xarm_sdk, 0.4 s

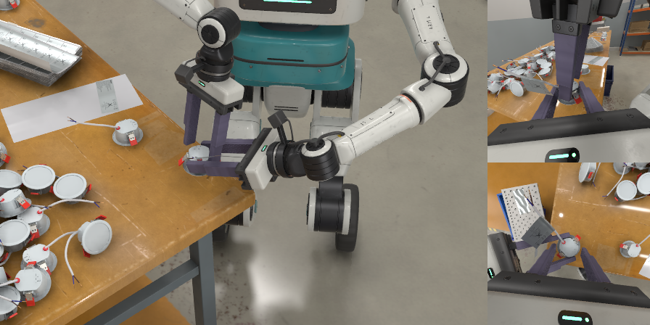R 457 -142 113, 16 -14 -98, -66 -75 0, 63. L 465 -143 96, -31 -89 -34, -95 33 0, 52. Camera 1572 64 1166, -71 -8 -70, -10 99 -1
right.set_servo_cartesian([456.8, -141.9, 113.3, -179.9, -12.1, -41.5])
right.set_gripper_position(421)
left.set_servo_cartesian([464.8, -143.1, 95.8, 179.6, -70.0, -108.6])
left.set_gripper_position(343)

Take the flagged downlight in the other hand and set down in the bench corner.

right.set_servo_cartesian([447.5, -144.9, 158.5, -179.9, -12.2, -41.5])
left.set_servo_cartesian([463.7, -143.5, 49.9, 179.6, -70.1, -108.6])
left.set_gripper_position(277)
